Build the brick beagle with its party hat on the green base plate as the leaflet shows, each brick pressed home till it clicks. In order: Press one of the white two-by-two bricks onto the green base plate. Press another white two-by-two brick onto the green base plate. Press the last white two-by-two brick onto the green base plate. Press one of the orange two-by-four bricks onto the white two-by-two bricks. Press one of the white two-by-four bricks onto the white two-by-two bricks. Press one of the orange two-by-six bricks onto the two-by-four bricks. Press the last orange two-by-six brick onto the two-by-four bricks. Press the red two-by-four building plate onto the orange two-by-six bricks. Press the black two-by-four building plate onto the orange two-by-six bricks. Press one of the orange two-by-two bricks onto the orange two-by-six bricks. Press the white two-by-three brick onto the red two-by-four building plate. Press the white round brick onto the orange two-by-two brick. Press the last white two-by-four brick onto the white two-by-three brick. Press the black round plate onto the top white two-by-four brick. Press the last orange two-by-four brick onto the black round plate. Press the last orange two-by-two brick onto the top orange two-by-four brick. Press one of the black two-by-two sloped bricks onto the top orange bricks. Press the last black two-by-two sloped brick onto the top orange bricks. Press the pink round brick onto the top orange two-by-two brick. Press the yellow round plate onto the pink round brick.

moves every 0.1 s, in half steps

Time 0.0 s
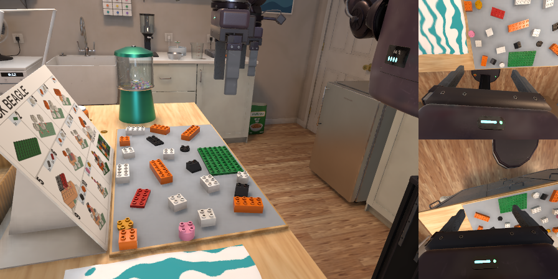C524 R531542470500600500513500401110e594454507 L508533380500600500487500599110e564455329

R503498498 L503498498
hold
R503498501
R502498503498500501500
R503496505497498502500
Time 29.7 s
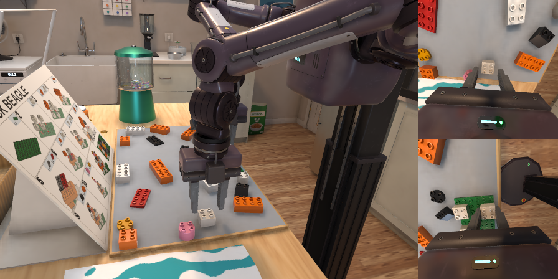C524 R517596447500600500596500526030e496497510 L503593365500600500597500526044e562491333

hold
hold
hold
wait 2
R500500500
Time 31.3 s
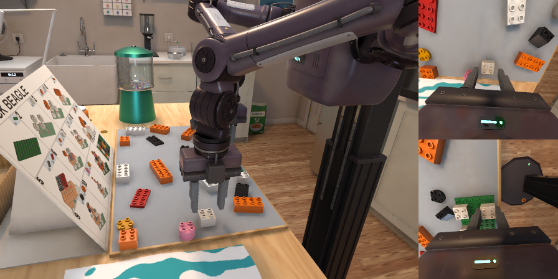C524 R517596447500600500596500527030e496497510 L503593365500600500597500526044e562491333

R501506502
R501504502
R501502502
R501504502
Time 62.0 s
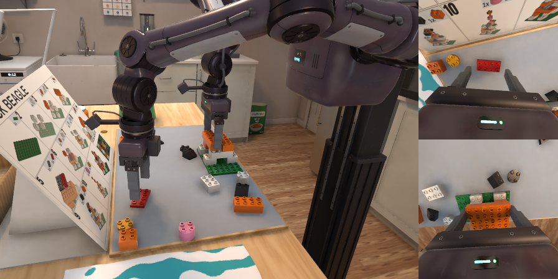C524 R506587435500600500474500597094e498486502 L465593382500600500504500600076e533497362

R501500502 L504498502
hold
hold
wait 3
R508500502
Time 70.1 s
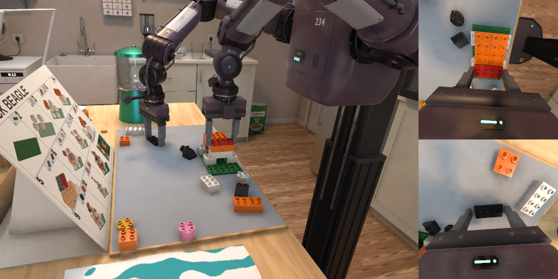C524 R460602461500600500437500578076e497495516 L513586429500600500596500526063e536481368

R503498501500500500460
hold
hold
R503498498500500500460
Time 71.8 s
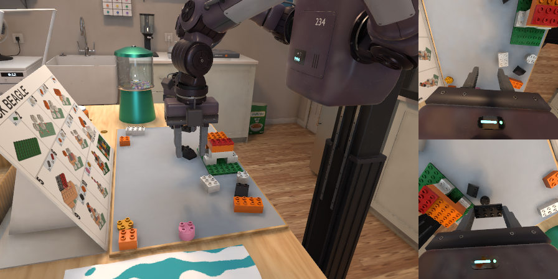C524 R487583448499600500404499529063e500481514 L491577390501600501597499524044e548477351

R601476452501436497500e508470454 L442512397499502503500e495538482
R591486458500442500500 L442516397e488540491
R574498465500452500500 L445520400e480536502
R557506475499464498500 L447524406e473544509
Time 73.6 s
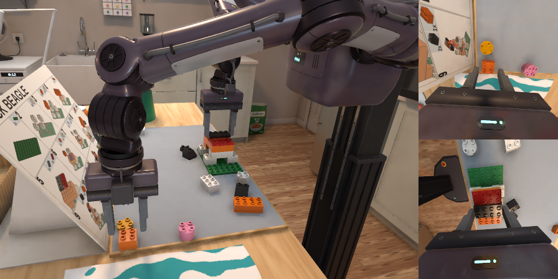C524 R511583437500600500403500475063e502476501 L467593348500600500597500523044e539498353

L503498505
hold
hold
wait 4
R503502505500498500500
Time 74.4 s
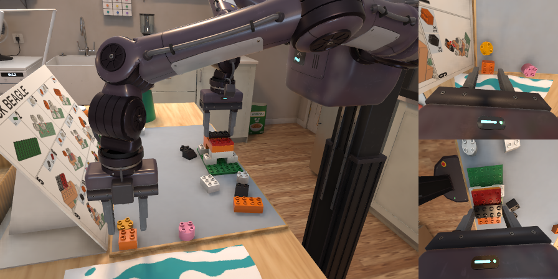C524 R511583437500600500403500475063e502477501 L467593348500600500597500523044e539498353

R502506508
R501506506
R502504503
R503504501
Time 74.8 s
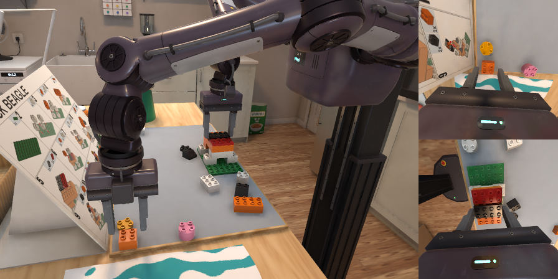C524 R511584437500600500403500474063e502477501 L467593348500600500597500523044e539498353

hold
R502504499
R502508499
R503514501
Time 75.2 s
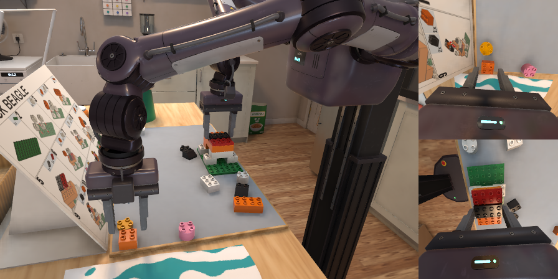C524 R511584437500600500404500474063e501477501 L467593348500600500597500523044e539498353

R503522501
R503524501500500500500
hold
hold
hold
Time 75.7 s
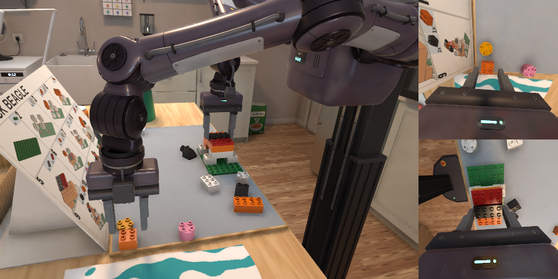C524 R511585437500600500403500474063e501478501 L467593348500600500597500523044e538499353

R503506501
R501494502
R501492502 L503496501
R504492502
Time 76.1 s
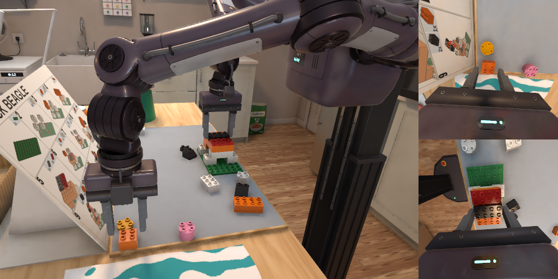C524 R511584437500600500404500474063e502477501 L467594348500600500597500523044e539499353

R505498504
R504502502
R503504501
hold
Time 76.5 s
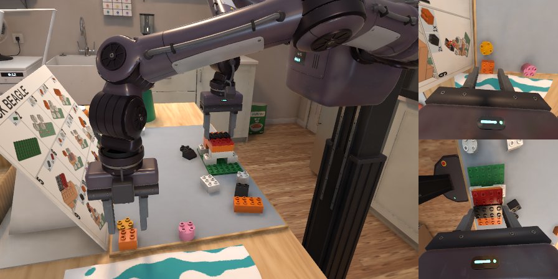C524 R511584437500600500404500474063e501478501 L467593348500600500597500523044e539498353

R500504500
R501506502
R504510502
R504518502
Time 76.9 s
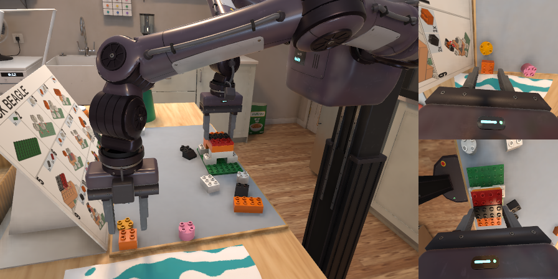C524 R511585437499600500403499474063e501478501 L467593348500600500597500523044e539498353

R502518503
R502516503
hold
hold
R502506503 L501518502
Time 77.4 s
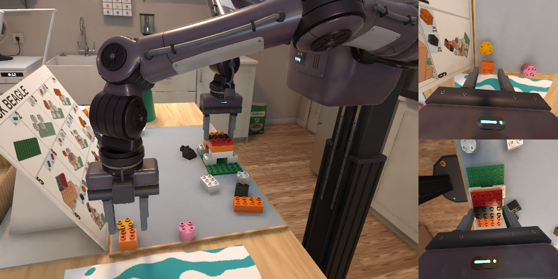C524 R511586437500600500403500474063e501478500 L467593348500600500597500523044e539498353

R502500503 L498534501
L500530500e490532510
R502498503500500500513 L504516502500500500460e493526504
L506506503500500500460
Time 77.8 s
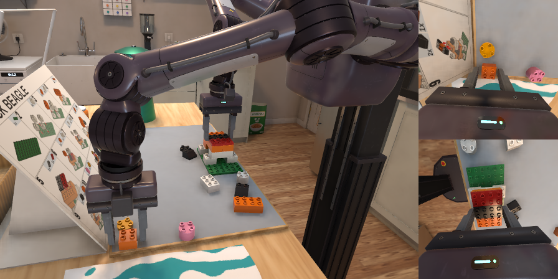C524 R511586437500600500403500474063e501478500 L467600348500600500597500523044e538504353

L504500502498500501460
hold
L504498502500500500464
hold
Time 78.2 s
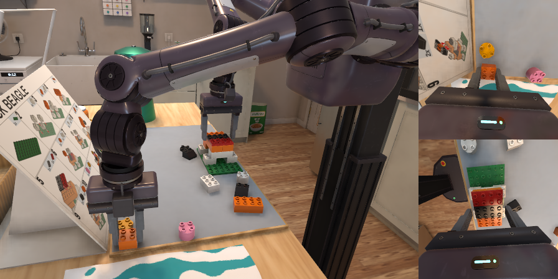C524 R511586437500600500403500474076e501478500 L467600348500600500597500523031e538504353

R501498502 L505496504
R498484504500504500500 L508482514
R488468511500512500468 L514464529
R455466530500532500500 L530452561
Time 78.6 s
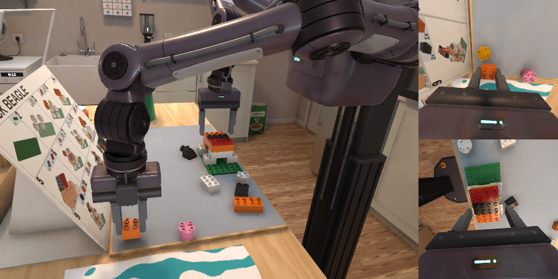C524 R508581438500600500402500481076e502477503 L469595352500600500597500523030e539501352

R425472550500556500500 L544448594
R406482561498568501500 L551452609500498500500
R399492562498572501500e503510554 L552458615
R399500562500574500500 L550464616e498466513
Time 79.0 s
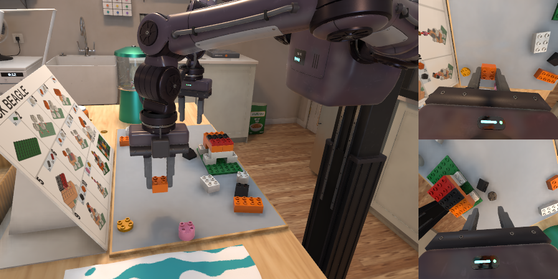C524 R490578449500600500403500526044e502478517 L478586373499600500597501523030e545495347

R400502559500574500500 L552470615e491462524
R401508561500572500500 L556472618501498497500e485462534
R401514561501572502500 L556476618e481470539
R403518560501572502500 L556478618e476480543
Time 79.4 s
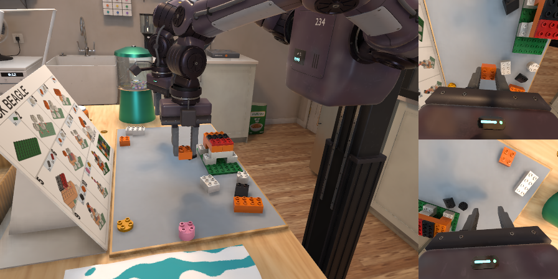C524 R464580464500600500438501578044e502482523 L490579402499600500597501524030e542486353

R405524556501570502500 L556482618e473474554
R414530551501562502500 L553484617500498500500e471476562
R428532543501552502500 L554488614e469490563
R449536531501540502500 L552496608e469502563
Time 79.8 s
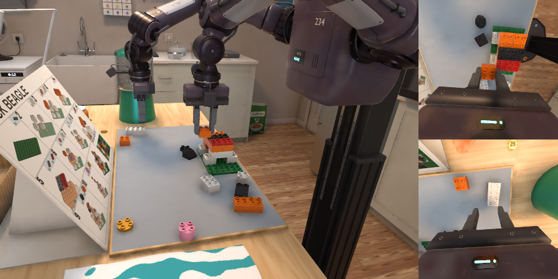C524 R446588475500600500478500598044e499489521 L501576428499600499597501525030e536482365

R465534520501526502500 L547502600502500499500e471508562
R482528508501514502500 L538510579e476514555
R496518500 L530516557e482514545
R502508496 L519518533
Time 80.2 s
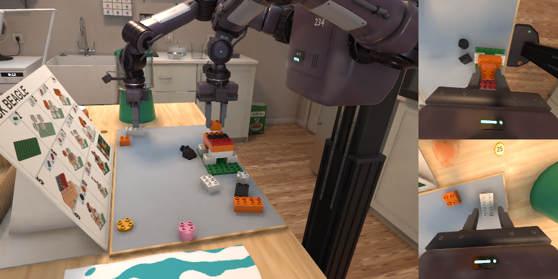C524 R442593477500600500488500599044e497494519 L508579443500600500597500525030e531483378

R503500498498500501500 L511516515
R503498498 L504510502
R503498498500500500500 L502502499
hold
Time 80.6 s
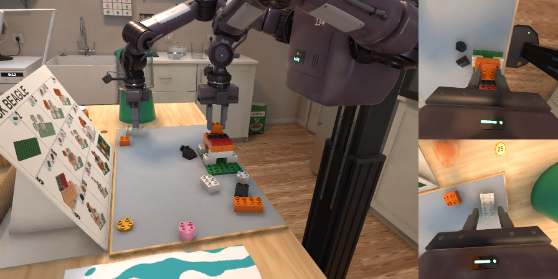C524 R442593477500600500488500599044e497495519 L509581445500600500597500525030e530485379

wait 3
R503498498 L502500496
R504496495 L502500495
hold
hold
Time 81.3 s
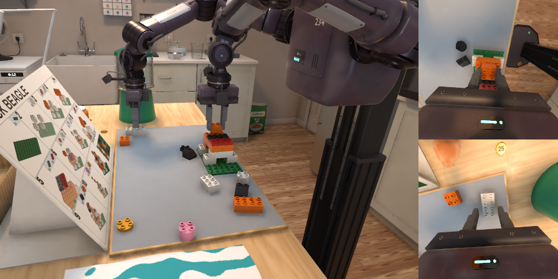C524 R442593476500600500488500599044e497495519 L509581445500600500597500525030e530485379

R504498500
hold
hold
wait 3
L502502499500498500500
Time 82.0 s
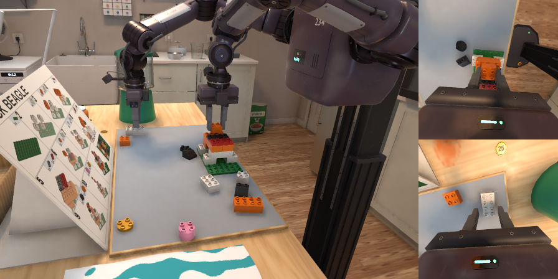C524 R442593476500600500488500599044e497495519 L509581445500600500597500526030e530485379

L500506500
L502506499
L502504499
L503504498
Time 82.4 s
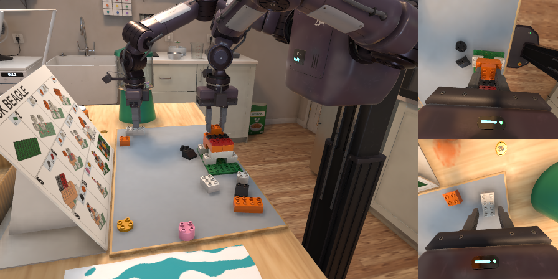C524 R442593476500600500488500599044e497495519 L508583445500600500596500526030e530486379

hold
L503502498
L503504498
L503510498
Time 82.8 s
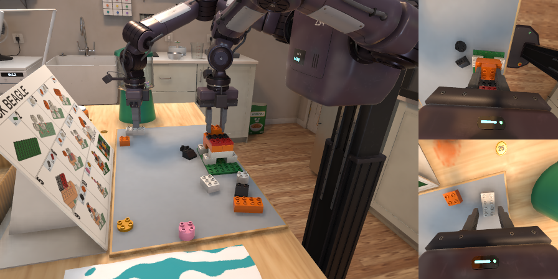C524 R442593476500600500488500599044e497494519 L508583445500600500596500526030e530486379

L503514498
hold
L503508498
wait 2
L503504498
L503500498500500500514
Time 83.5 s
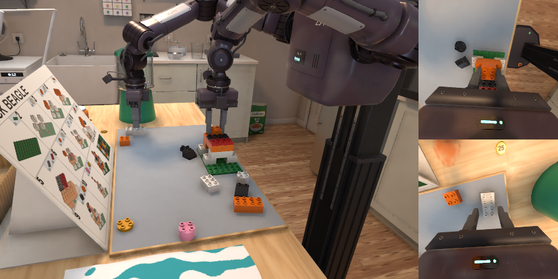C524 R442593476500600500488500599044e497495519 L508584445500600500596500526030e529487379

L503498498
hold
hold
hold
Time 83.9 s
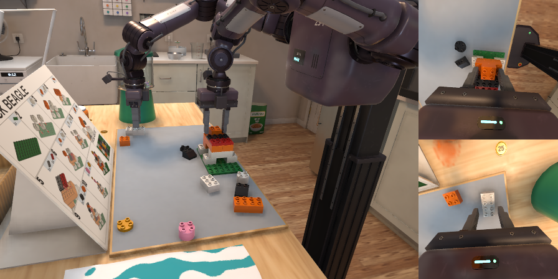C524 R442593476500600500488500599044e497495519 L508584445500600500596500526044e530487379

hold
L502496499
L502478496
L501460486500498500500
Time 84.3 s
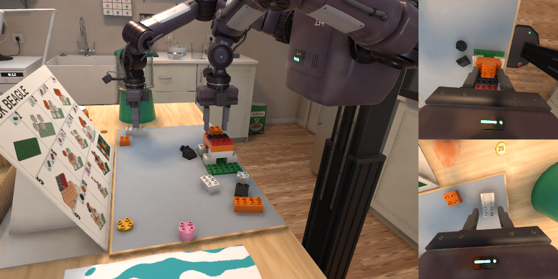C524 R442593477500600500488500599044e497495519 L508581444500600500596500526044e530486379

L499466441500492500500
L494484393500488500500e534490414
L492506369500484500500e543498402
L492522369500484500500e544510408
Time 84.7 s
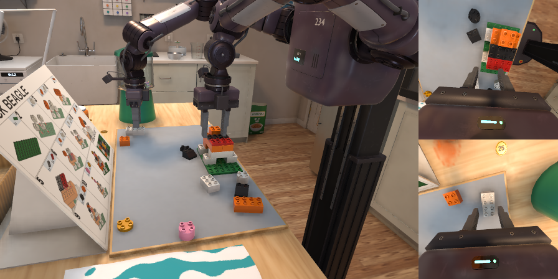C524 R442593476500600500488500599044e497494519 L507579421500600500593500536044e537483362

L493534382500486500500e542518421
L493542398500486500500e536524438
L497546421500490500500
L498544444500494500500
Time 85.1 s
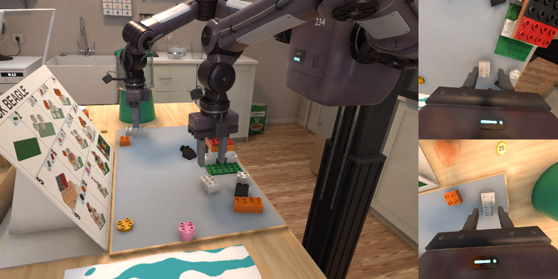C524 R442593476500600500488500599044e497495519 L505589401500600501590500544044e546488348

L498536469498496501500
L500524488
L503512498
L503502501
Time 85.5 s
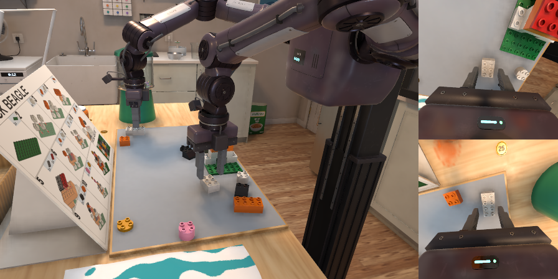C524 R442593476500600500488500599044e497494519 L505593398500600500589500545044e546491346

hold
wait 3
L501498502
hold
hold
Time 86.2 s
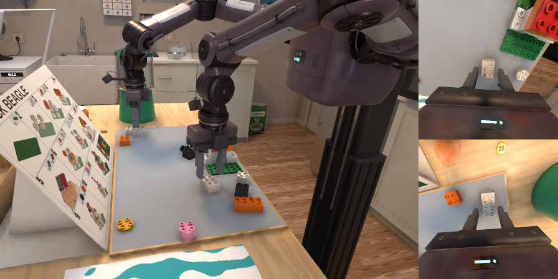C524 R442593476500600500488500599044e497494519 L505593398500600500589500545044e546491346

hold
L501518502
L499536503
L498532501
